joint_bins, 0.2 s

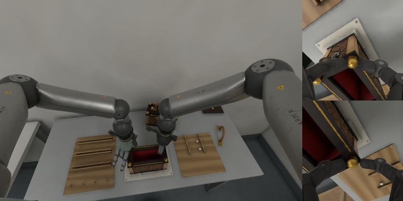R joints 91 6 -128 97 -52 -3 -166, 446 -27 123, 0 0 -100, 96 -26 0, 22, tips 0 -21 129, 23 101 130, 0 19 130, -23 100 131. L joints 80 33 -113 111 -66 -18 -37, 409 145 123, 0 0 -100, 92 -39 0, 23, tips 0 21 129, 23 -98 133, 0 -19 130, -23 -97 134. Torso joints 928. Base. Camera 135 8 828, 66 6 -75, 9 -100 0

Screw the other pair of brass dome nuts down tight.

128 128 128 128 128 128 128 45 128 128 128 128 128 128 128 128 128 128 128 128 128 128 128 128 128 128 128 46 128 128 128 128 130 130 128 128 128 128 129 129 128 128 128 128
